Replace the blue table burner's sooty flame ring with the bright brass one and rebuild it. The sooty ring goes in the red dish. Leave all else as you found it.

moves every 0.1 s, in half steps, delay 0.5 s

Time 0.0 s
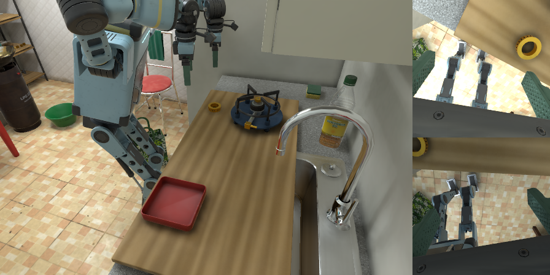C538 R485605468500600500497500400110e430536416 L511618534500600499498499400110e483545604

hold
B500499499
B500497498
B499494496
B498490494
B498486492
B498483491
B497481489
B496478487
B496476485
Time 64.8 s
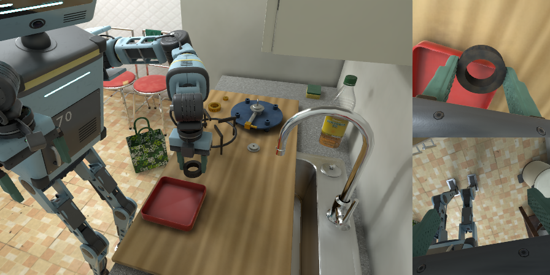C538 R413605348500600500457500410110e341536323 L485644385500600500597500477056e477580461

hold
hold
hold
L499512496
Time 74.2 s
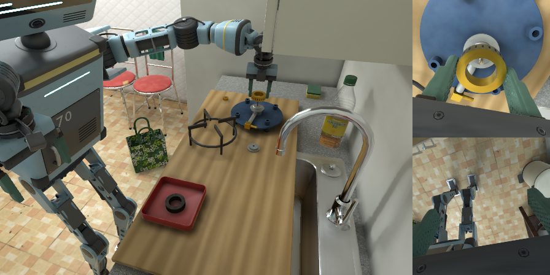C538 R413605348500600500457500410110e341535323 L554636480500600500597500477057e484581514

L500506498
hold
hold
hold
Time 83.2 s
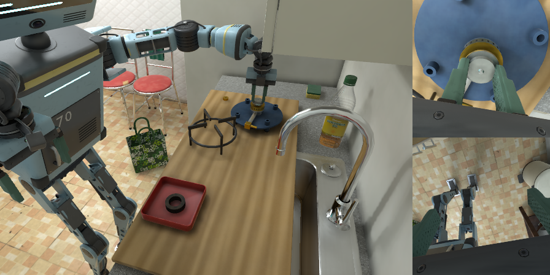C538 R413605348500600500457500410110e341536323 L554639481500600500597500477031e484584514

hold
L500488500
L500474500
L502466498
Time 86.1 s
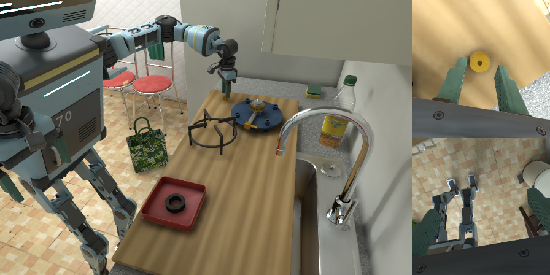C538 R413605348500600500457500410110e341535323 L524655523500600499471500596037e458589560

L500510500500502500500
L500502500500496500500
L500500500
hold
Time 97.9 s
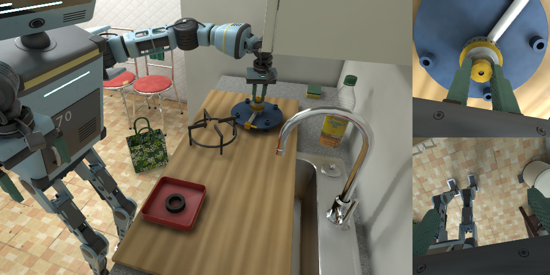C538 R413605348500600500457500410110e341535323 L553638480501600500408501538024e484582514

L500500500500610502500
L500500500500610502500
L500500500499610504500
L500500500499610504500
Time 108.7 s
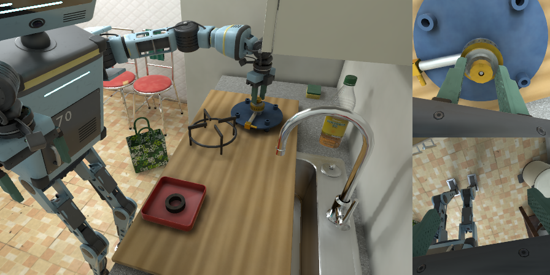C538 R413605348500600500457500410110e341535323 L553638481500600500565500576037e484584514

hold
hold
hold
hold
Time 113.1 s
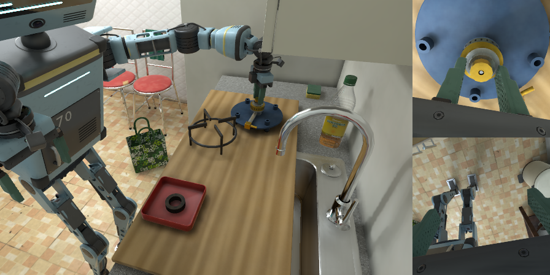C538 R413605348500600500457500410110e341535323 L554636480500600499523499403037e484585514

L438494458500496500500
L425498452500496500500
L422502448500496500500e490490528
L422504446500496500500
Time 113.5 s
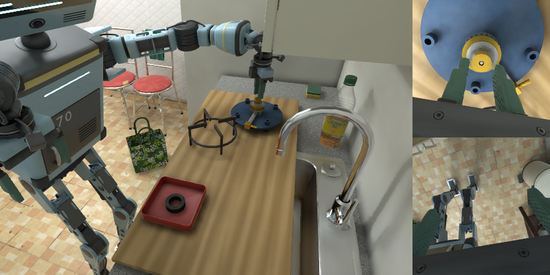C538 R413605348500600500457500410110e341535323 L552632479500600500523499403030e483583516

L422506448500496500500
L422508448500496500500
L422508448500496500500
L422510448500496502500
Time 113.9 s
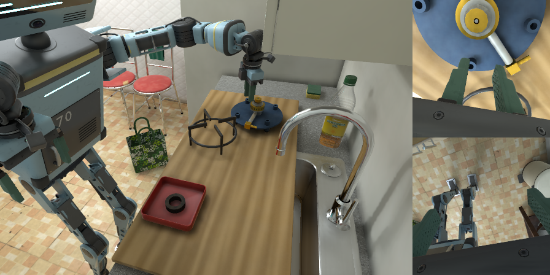C538 R413605348500600500457500410110e341535323 L536631469501600500526500403030e481581524

L422510448498496502500
L424508448498496500500e504494485
L429508453e505490479
L449508467500498500500
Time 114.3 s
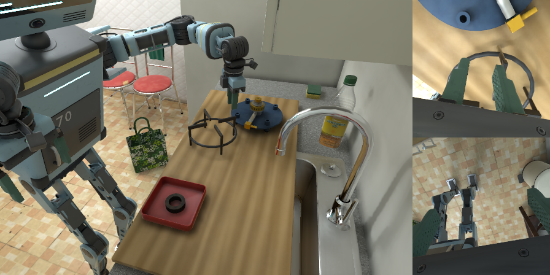C538 R413605348500600500457500410110e341535323 L520633459501600500529500404030e480581525

L469506478
L486504490
hold
L500500500
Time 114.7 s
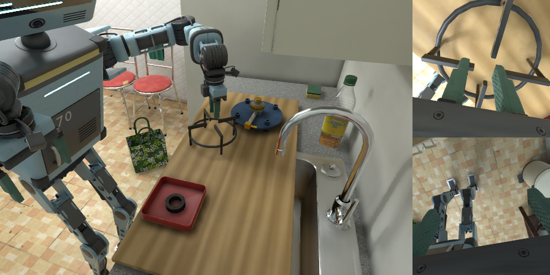C538 R413605348500600500457500410110e341535323 L503635448501600500531500405030e481580522

hold
L500502500
L500520498
L502536498
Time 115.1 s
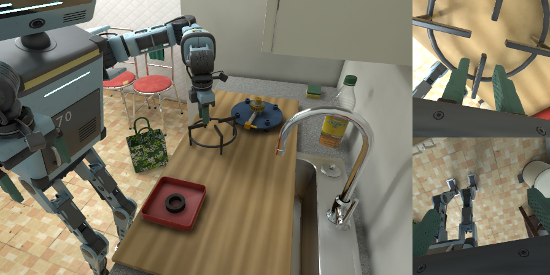C538 R413605348500600500457500410110e341535323 L497636444500600500532500405030e482580520

L500534498500504502500
L500520500500506502470
L500508500500500500500
L500504500500496500500
L500502500500496500500
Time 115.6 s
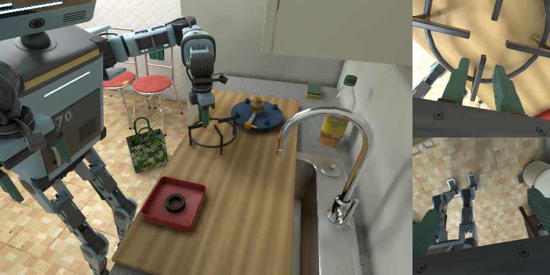C538 R413605348500600500457500410110e341535323 L497640444500600500532500405030e482581520

hold
hold
L500490500
L500476500
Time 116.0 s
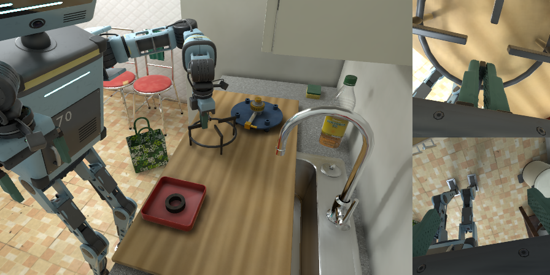C538 R413604348500600500457500410110e341535323 L497642444500600500531500405007e483583519

L502454498
L500438498
L500428500
L502428502e494466499
L511436507e492468503
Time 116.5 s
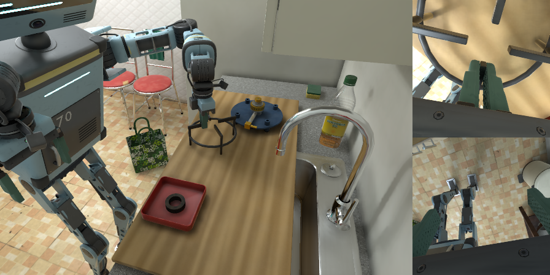C538 R413605348500600500457500410110e341536323 L497641444499600500532501405007e482582520

L524444515e493476507
L547454532e494488513
L565460547e493492519
L574468556e493494519
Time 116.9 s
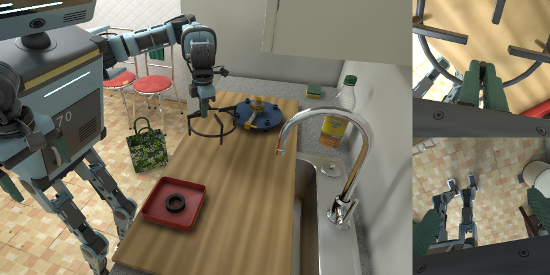C538 R413604348500600500457500410110e341535323 L497627444499600500532501405007e482576519

L579476560e494496515
L579484558
L578492556
L578502556500500500500
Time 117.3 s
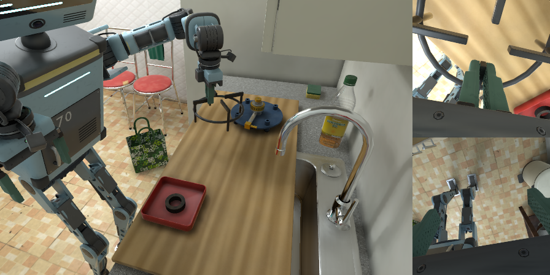C538 R413605348500600500457500410110e341536323 L509616452499600500532500405007e480573522

L576510556
L576522556
L572530551
L552538537
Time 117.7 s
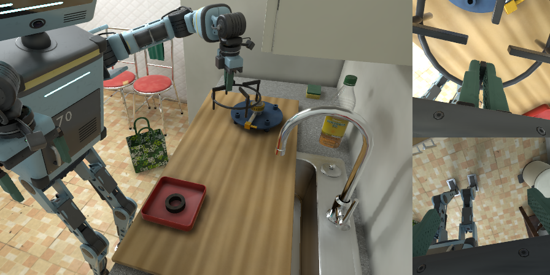C538 R413605348500600500457500410110e341536323 L524613463499600500532500405007e479573524

L531540522
L513538508
L502532502
L500518500
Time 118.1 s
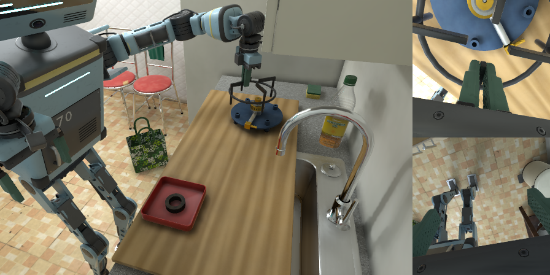C538 R413605348500600500457500410110e341536323 L541618475499600499532500405007e481577521

hold
hold
L498496498
hold
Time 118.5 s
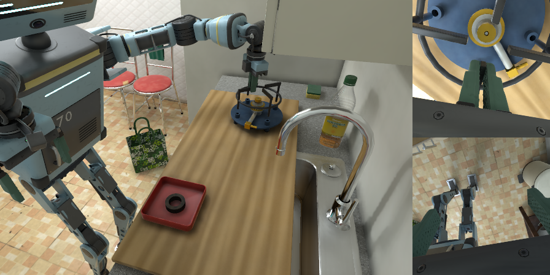C538 R413605348500600500457500410110e341536323 L545627478499600499532500405007e482581521

L500498500502500498500
L500506500
L500514498
L500522500
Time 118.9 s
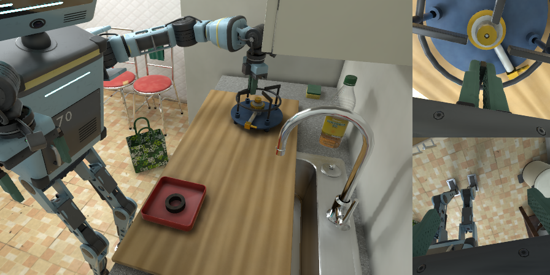C538 R413605348500600500457500410110e341536323 L545628478499600499532500405007e482581521

L500524500
L500520500
L498514500500502500523
hold
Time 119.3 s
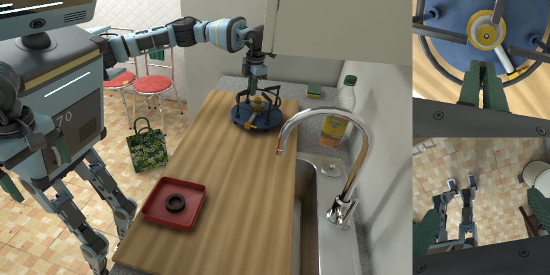C538 R413605348500600500457500410110e341536323 L545631478500600500532500405007e482582521

hold
hold
hold
hold
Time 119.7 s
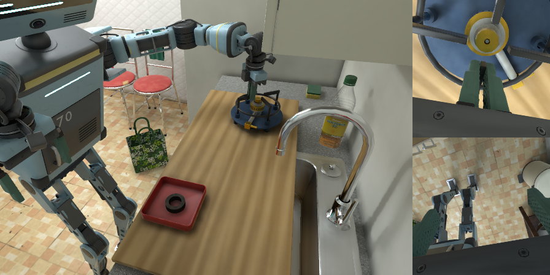C538 R413604348500600500457500410110e341535323 L545635478500600500531500405019e482584522

L500490500
L500480500
L500470500
L498466500500500500530e499478496
L488462502
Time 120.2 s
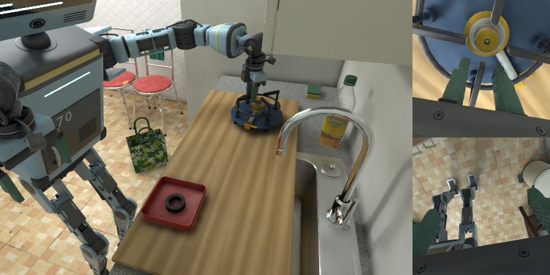C538 R413605348500600500457500410110e341536323 L545635478500600500531500405030e482584522

L472460504
L449462509
L429462512
L419464513
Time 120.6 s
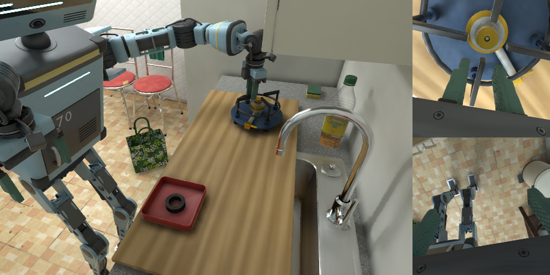C538 R413605348500600500457500410110e341535323 L545630478500600500531500405030e482581521

L423468513
L441474510
L462482505
L482490502
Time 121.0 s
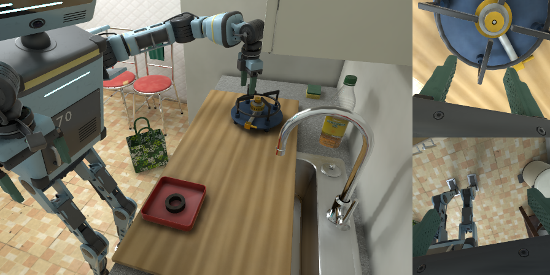C538 R413605348500600500457500410110e341535323 L537622479500600500531500405060e478578531

hold
hold
hold
hold
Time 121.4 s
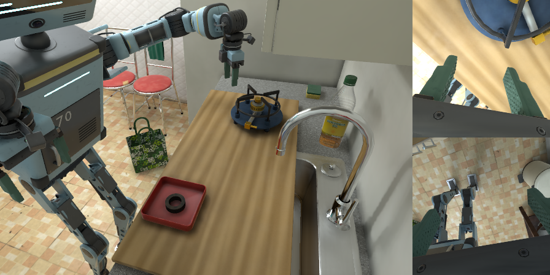C538 R413605348500600500457500410110e341535323 L522616482500600500531500405060e473577540

hold
hold
hold
hold
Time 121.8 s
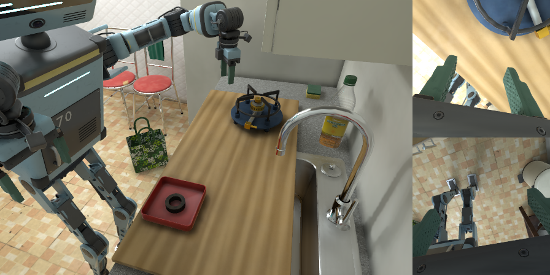C538 R413605348500600500457500410110e341535323 L521615482500600500531500405060e473577540

hold
hold
hold
hold
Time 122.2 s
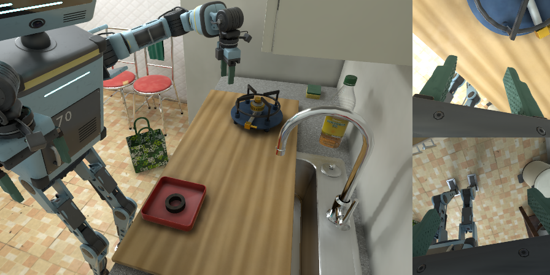C538 R413605348500600500457500410110e341535323 L521615482499600500531500405060e473577540

hold
hold
hold
hold
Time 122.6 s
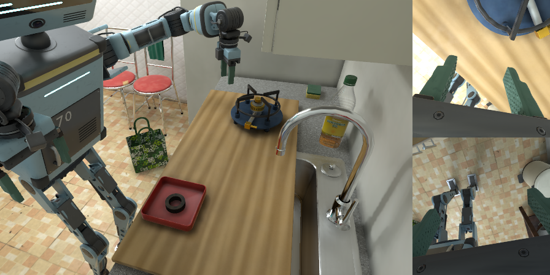C538 R413605348500600500457500410110e341535323 L521615482499600500531500405060e473577540

done
